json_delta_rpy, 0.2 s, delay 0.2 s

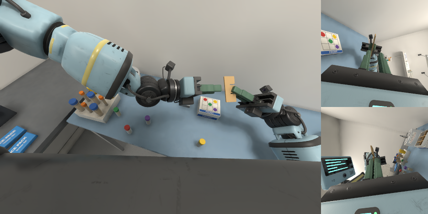R 434 -241 225, 29 89 34, 49 17 -85, 2. L 421 -161 242, 16 -98 -11, -48 -18 86, 23. Base. Head 1 57. Camera 184 2 497, 55 1 -84, 3 -100 0

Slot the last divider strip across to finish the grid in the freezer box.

{"right": {"position": {"x": -0.1, "y": 0.1, "z": 0.4}, "grip": 0.00}}
